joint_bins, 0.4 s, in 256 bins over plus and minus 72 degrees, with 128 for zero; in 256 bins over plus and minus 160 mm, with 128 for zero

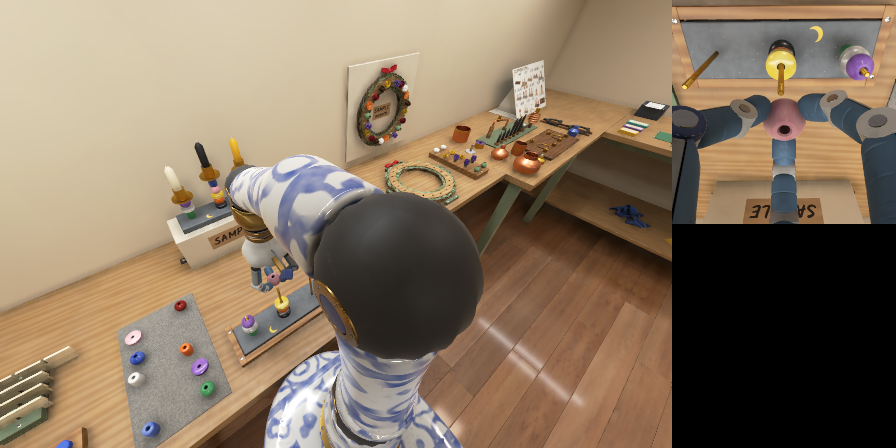R joints 26 -7 25 124 4 62 -62, 367 8 182, 1 1 -100, 50 87 1, 22, tips 0 -18 145, 17 10 146, -17 10 146. Torso joints 433. Base. Camera 6 102 682, 58 -43 -69, -60 -80 0

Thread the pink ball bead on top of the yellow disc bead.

128 130 128 132 127 122 128 32 128 128 128 128 128 128 128 128 128 128 128 128 128
